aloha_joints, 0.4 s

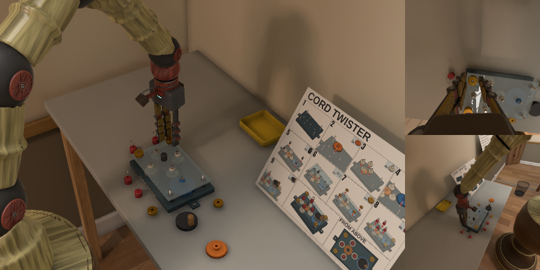R joints -32 24 33 85 0 37 19, 536 319 69, 1 1 -100, 23 -97 -1, 32. Torso joints 247. Base. Camera 42 -740 1034, 38 67 -64, 87 -50 -1
[-0.559, 0.414, 0.583, 1.477, 0.009, 0.650, 0.325, 0.24, 0.247, 0.000, 0.000, 0.000]

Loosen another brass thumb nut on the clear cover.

[-0.561, 0.415, 0.582, 1.476, 0.003, 0.656, 1.205, 0.24, 0.247, 0.000, 0.000, 0.000]
